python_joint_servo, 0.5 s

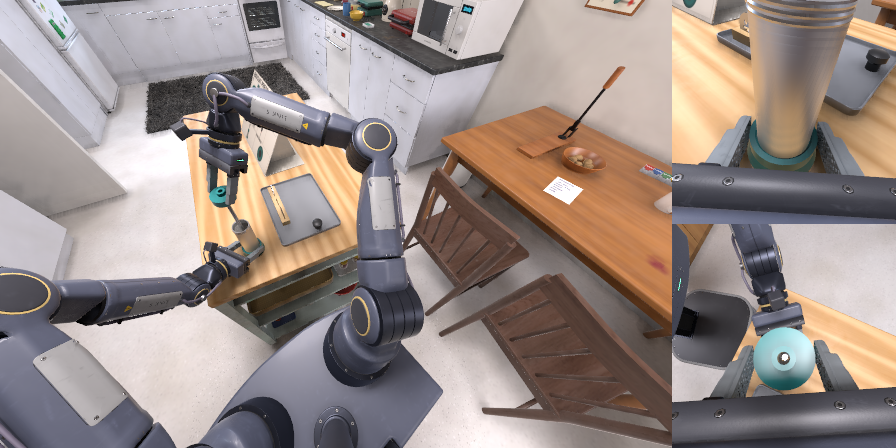R joints 23 51 75 69 143 -92 -63, 512 -79 276, -13 48 -87, 97 26 0, 59. L joints -6 60 3 107 118 39 3, 511 -77 28, 39 -83 -41, -91 -42 -1, 65. Torso joints 455. Base. Camera 30 -48 680, 45 -38 -81, -64 -77 0
right.servo_j([0.407, 0.894, 1.309, 1.196, 2.489, -1.608, -1.093])
right.gripper.move(0.059)
left.servo_j([-0.106, 1.041, 0.044, 1.862, 2.055, 0.681, 0.054])
left.gripper.move(0.065)
torso.move(0.455)
base.move(0.000, 0.000, 0.000)

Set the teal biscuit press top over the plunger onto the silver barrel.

right.servo_j([0.423, 0.906, 1.305, 1.226, 2.482, -1.581, -1.095])
right.gripper.move(0.049)
left.servo_j([-0.105, 1.040, 0.044, 1.862, 2.054, 0.682, 0.056])
left.gripper.move(0.055)
